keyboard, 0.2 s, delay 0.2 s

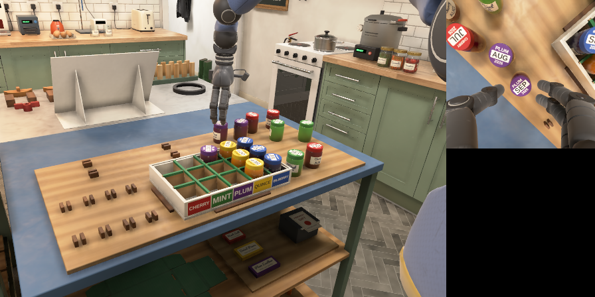R 13 408 1133, 0 100 0, -20 0 -98, 63, tips 0 -43 176, 15 42 178, -15 42 177. Base. Camera 525, 2 43 90, 100 -5 0

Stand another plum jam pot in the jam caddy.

> a1 f13 w2 x10 thumb 0 1 0 index 0 -1 0 middle 0 -1 0
